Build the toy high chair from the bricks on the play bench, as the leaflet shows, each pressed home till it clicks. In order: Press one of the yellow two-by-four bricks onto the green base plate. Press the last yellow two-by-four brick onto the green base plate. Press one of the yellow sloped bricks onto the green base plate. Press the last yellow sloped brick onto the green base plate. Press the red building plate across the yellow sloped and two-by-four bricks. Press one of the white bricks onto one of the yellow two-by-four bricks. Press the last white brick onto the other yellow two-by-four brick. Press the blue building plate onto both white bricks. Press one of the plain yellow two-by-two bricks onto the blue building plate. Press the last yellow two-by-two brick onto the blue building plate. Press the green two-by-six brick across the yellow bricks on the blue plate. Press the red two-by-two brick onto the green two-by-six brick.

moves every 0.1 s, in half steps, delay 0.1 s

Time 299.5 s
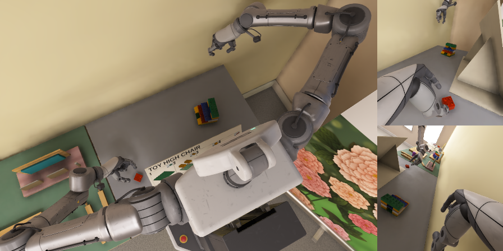C571 R547768426499600497402498478035t514515625i516586627m507547580r489543571e635677393 L449816300558578476463500407028t514480635i516418636m507453580r489457571e392719230

L502500501
L504500502
hold
hold
hold
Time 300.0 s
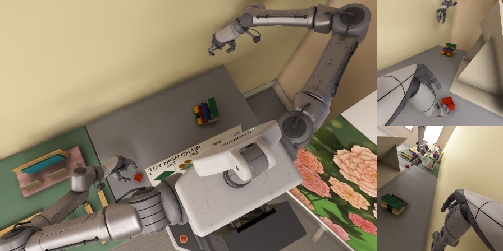C571 R547768426499600497402498478035t514515625i516586627m507547580r489543571e635677393 L449816300558578476463500407028t514480635i516418636m507453580r489457571e392719231

L507512495500498500500
L515526492
L521534488
L523534489
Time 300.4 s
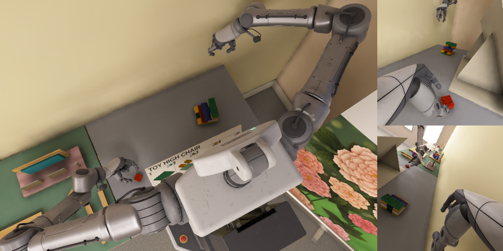C571 R547768426499600497402498478035t514515625i516586627m507547580r489543571e635677393 L451820300559578477463500407028t514480635i516418636m507453580r489457571e393721230

L521530490
L514522494
L509512496
L506506496
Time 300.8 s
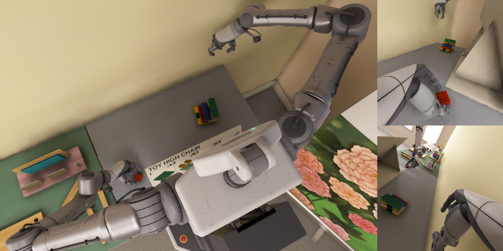C571 R547768426499600497402498478035t514515625i516586627m507547580r489543571e635677393 L455826298559577477463500407028t514480635i516418636m507453580r489457571e394727230

hold
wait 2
Lt501495500i500504500
Lt501494500i500506500
Lt501494500i500506500
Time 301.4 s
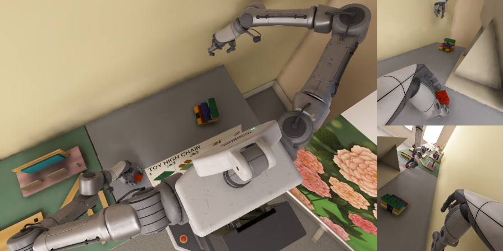C571 R547768426499600497402498478035t514515625i516586627m507547580r489543571e635677393 L455826298559578477463500407027t514479635i516419636m507453580r489457571e394728230

Lt501495500i500506500
Lt501495500i500506500
Lt501495500i500506500
Lt501493498i501508498
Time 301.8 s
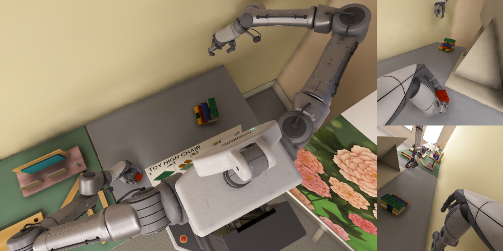C571 R547768426499600497402498478035t514515625i516586627m507547580r489543571e635677393 L455826298559578477463500407016t515472635i516427636m507453580r489457571e394728230

Lt502478493i503522493m500500498r500499497
Lt504464486i506535485m500500496r500500497
Lt505460483i507538482r500500497
Lt505460482i508539481m500500497r500500497
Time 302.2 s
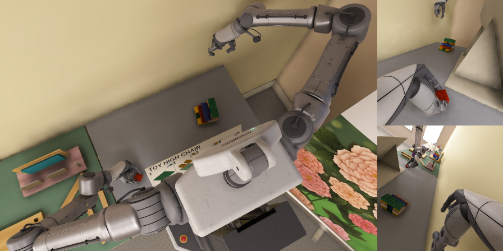C571 R547768426499600497402498478035t514515625i516586627m507547580r489543571e635677393 L455826298559578477463500407013t515470634i517429636m507453577r489456569e394728230

Lt505460482i507539481m500500497r500500497
Lt505461482m500500497r500500497
Lt505461483m500500497r500499497
Lt504461483m500500497r500499497
L504486502t504461483m500500497r500499497
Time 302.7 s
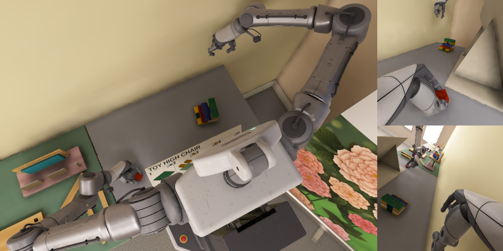C571 R547768426499600497402498478035t514515625i516586627m507547580r489543571e635677393 L455826298559578477463500407012t515469634i516428635m507453573r489456564e394728230

L512466508t504461483m500500497
L528452525500506500500t504461483m500499498r500499498
L553450547500512500500t504461483m500499498
L570456566500518500500t504461483m500499499r500498499
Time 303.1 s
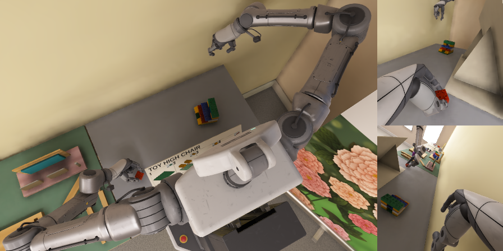C571 R547768426499600497402498478035t514515625i516586627m507547580r489543571e635677393 L458821300558578476462500407013t515469634i516428635m507452569r489455561e393725233

L579464575500522500500t504461483
L580470576500524500500t504461483
L583472575500526500500t504461483
L583472575500528500500t504461483
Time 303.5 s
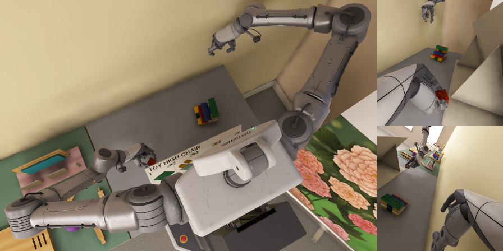C571 R547768426499600497402499478035t514515625i516586627m507547580r489543571e635677393 L473813315554578468449500414013t515469634i516428635m507452568r489453560e390725255

L582474577500528500500t504461483
L582476577500528500500t504461483
L582476577500530500500t504461483e548508636
L583476575501530498500t504461483e560508631
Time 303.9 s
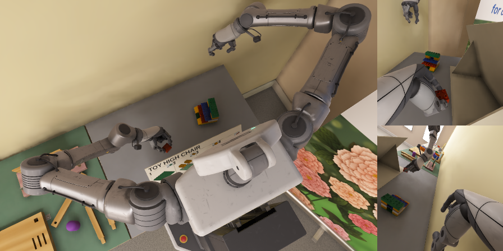C571 R547768426499600497402499478035t514515625i516586627m507547580r489543571e635677392 L490808331546578457432499426013t515469634i516428635m507452568r489453560e395725286

L583476575501530498500t504461483e569504626
L583476575502530501500t504461483e577502619
L583476575502528501500t504461483e585500612
L583476575500526500500t504461483e595500606
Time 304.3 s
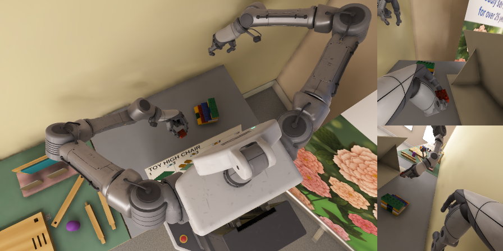C571 R547768426499600497402498478035t514515625i516586627m507547580r489543571e635677392 L507804347536577447417500444013t515469634i516428635m507452568r489453560e409726313

L581476574500526500500t504461483i508540481e600502595
L581478574502526501500t504461483
L582480573503524499500t504461483
L580484572503520499500t504461483
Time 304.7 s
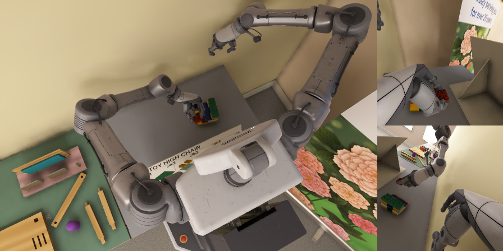C571 R547768426499600497402498479035t514515625i516586627m507547580r489543571e635677392 L524799363524577441408499461013t515469634i516428635m507452568r489453560e429726334

L576490567502518501500t504461483
L561500553502512501500t503461483
L538512532503506499500t503461483
L515518514t503461483
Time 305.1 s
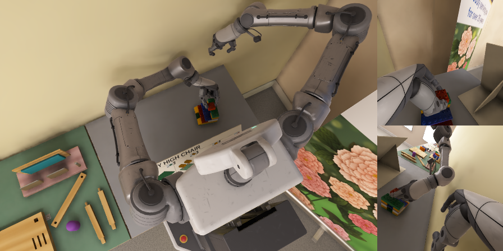C571 R547768426499600497402498478035t514515625i516586627m507547580r489543571e635677392 L540797377516577438403500474013t515469634i516428635m507452568r489453560e453728345

L504512504t503461483
L500506500t503461483
Lt503461483
Lt503461483
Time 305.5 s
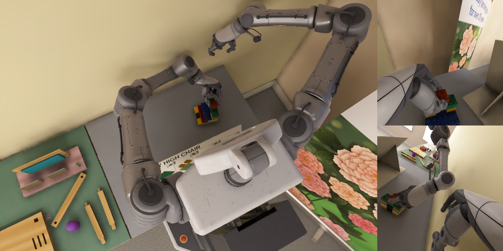C571 R547768426499600497402498478035t514515625i516586627m507547580r489543571e635677392 L542800380516577439403500474013t515469634i516428635m507452568r489453560e458730346

Lt503461483
Lt503461483
Lt503461483
Lt503461483
Lt503461483
Lt503461483
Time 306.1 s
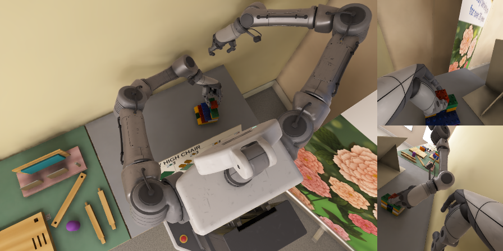C571 R547768426499600497402498478035t514515625i516586627m507547580r489543571e635677392 L542800380516577439403500474013t515469634i516428635m507452568r489453560e458730346

Lt503461483
Lt503461483
L498496495t503461483
Lt503461483
L497498496t503461483
Lt503461483
Lt502461483
L500498496500502500500t502461483i508540480
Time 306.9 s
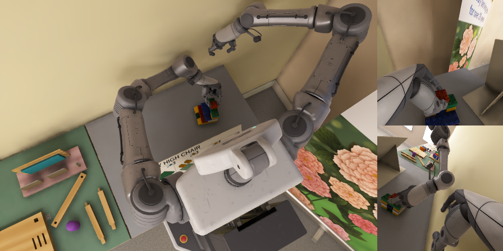C571 R547768426499600497402498478035t514515625i516586627m507547580r489543571e635677392 L542800380516577439403500474013t515469634i516428635m507452568r489453560e458730346

L500504496500504500500t502461483
L500508496500504500500t502461483
L500508496t502461483
L500506496500502500500t502461483
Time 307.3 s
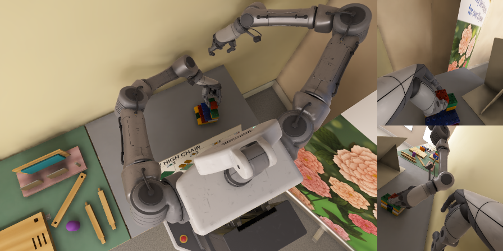C571 R547768426499600497402498478035t514515625i516586627m507547580r489543571e635677392 L542801379515577438403500476013t515469634i516429635m507452568r489453560e459731346

L500504496t502461483
L500504496t502461483
L499504497t502461483
L499506497t502461483
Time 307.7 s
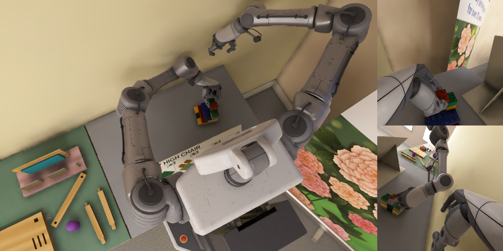C571 R547768426499600497402498478035t514515625i516586627m507547580r489543571e635677392 L542803379515577438403500477013t515469634i516429635m507452568r489453560e460732346

L499510497t502461483i507540481
L499516497t502461483
L499520497t502461483
L498522495t505461482i506539481
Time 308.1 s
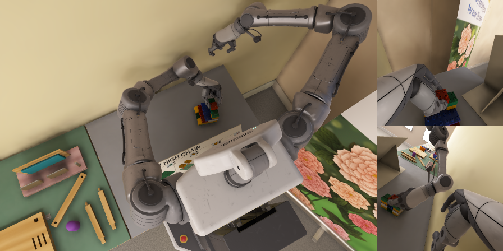C571 R547768426499600497402498478035t514515625i516586627m507547580r489543571e635677392 L542804379515577438403501477013t515469634i518429635m507452568r489453560e461733345

L498518495t505460482
Lt505461482
Lt505461483
Lt505461483
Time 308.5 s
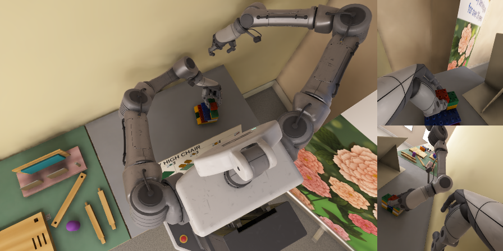C571 R547768426499600497402498478035t514515625i516586627m507547580r489543571e635677392 L542805379515577438403500477013t515469634i517429635m507452568r489453560e462734345

L498516495t503469489i504531488
L498510495t501489497i501511497
L498504495t500501500i499500500
L498498495i499500500
L498494495i499500500
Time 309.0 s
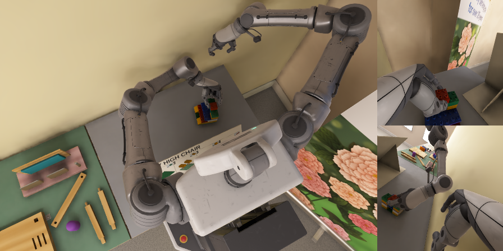C571 R547768426499600497402498478035t514515625i516586627m507547580r489543571e635677392 L542805380515577438403500477015t515471634i518428636m507452568r489453560e462734345

L498492495t500500499i500500499
Lt500502500i500498500
Lt499507500i500494500m500501504r500502503
Lt499508500i499491500m500501506r500503507
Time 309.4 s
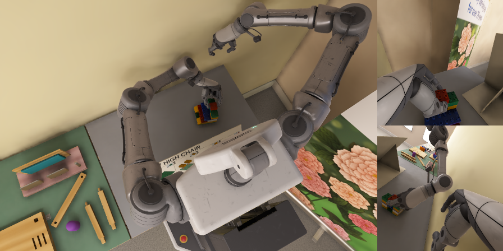C571 R547768426499600497402498478035t514515625i516586627m507547580r489543571e635677392 L542804379515577438403500477018t515473634i518426635m507452568r489453560e461733345

Lt499505500i499495500m500500506r500503507
Li499499500m499500507r500501506
L500496496m499500506r500500504
L500482496r500500503
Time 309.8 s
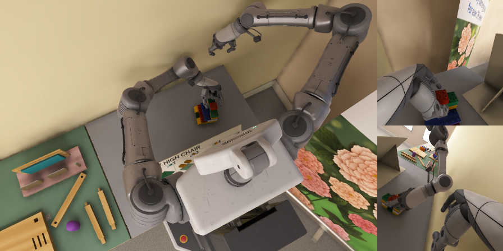C571 R547768426499600497402498478035t514515625i516586627m507547580r489543571e635677392 L542804379515577438403500477028t514480634i517419636m507452576r489456568e461733345

L499462497m500500502
L498442499
L499432497
L500434496
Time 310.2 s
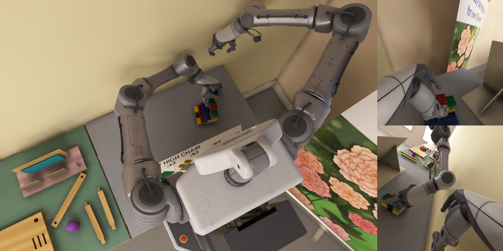C571 R547768426499600497402498478035t514515625i516586627m507547580r489543571e635677392 L542797379515577438403500477028t514480634i516419636m506453580r489456571e458728346

L498446495
L499470497
L499488497
hold
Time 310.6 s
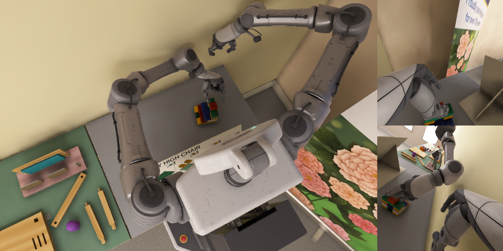C571 R547768426499600497402498478035t514515625i516586627m507547580r489543571e635677392 L542787379515578439403500477028t514480634i516419636m506453580r489456571e455721348

hold
hold
hold
hold
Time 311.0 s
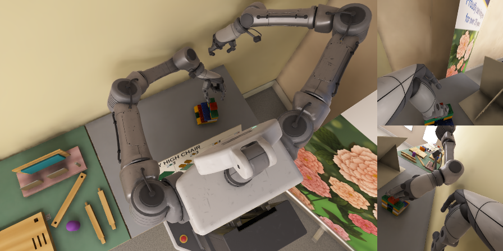C571 R547768426499600497402498478035t514515625i516586627m507547580r489543571e635677392 L542786379515577438403500477028t514480634i516419636m506453580r489456571e455721348

hold
hold
hold
hold
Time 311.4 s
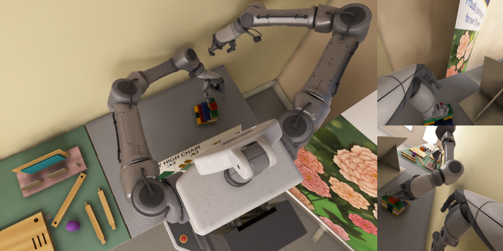C571 R547768426499600497402498478035t514515625i516586627m507547580r489543571e635677392 L542786379515577438403500477028t514480634i516419636m506453580r489456571e455721348

done
